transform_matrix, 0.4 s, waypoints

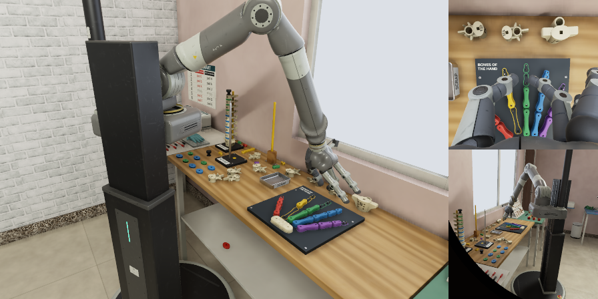R 378 -507 108, 32 -17 -93, -45 -89 0, 19, tips 0 -22 176, 30 122 159, 0 20 178, -30 121 160. Base. Camera -665 -705 644, 78 50 -37, 54 -84 0
matrix: 0.831 -0.452 0.324 0.378 -0.420 -0.892 -0.168 -0.507 0.365 0.004 -0.931 0.108; gripper: 0.019; thumb: 0.000 -0.022 0.176; index: 0.030 0.122 0.159; middle: 0.000 0.020 0.178; ring: -0.030 0.121 0.160
base: 0.000 0.000 0.000

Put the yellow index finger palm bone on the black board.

matrix: 0.832 -0.473 0.289 0.431 -0.445 -0.881 -0.161 -0.375 0.331 0.006 -0.944 0.122; gripper: 0.020; index: 0.030 0.125 0.157; middle: 0.000 0.021 0.179; ring: -0.030 0.124 0.157
